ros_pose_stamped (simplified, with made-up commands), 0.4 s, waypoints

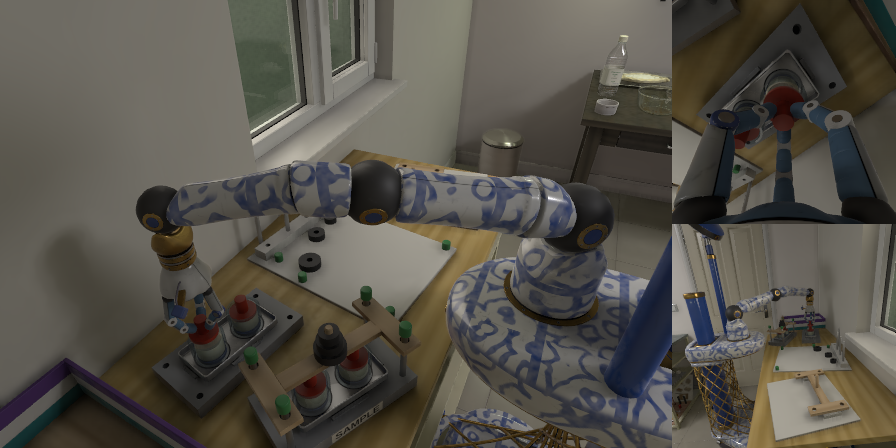R 625 323 131, -1 0 -100, 99 16 -1, 19, tips 0 -18 146, 15 8 146, -15 9 146. Base. Camera 103 690 744, 41 -71 -58, -88 -47 -5
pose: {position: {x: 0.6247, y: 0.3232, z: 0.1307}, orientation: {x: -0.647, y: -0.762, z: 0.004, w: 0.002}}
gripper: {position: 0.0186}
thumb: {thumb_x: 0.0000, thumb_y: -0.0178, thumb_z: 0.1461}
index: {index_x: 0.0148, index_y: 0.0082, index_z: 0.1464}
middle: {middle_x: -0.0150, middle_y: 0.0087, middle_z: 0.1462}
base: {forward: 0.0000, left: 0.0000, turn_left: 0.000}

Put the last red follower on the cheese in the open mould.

pose: {position: {x: 0.6250, y: 0.3221, z: 0.1260}, orientation: {x: -0.647, y: -0.762, z: 0.002, w: 0.003}}
gripper: {position: 0.0037}
thumb: {thumb_x: 0.0000, thumb_y: -0.0082, thumb_z: 0.1418}
index: {index_x: 0.0035, index_y: 0.0006, index_z: 0.1404}
middle: {middle_x: -0.0027, middle_y: 0.0017, middle_z: 0.1396}
base: {forward: 0.0000, left: -0.0001, turn_left: 0.000}
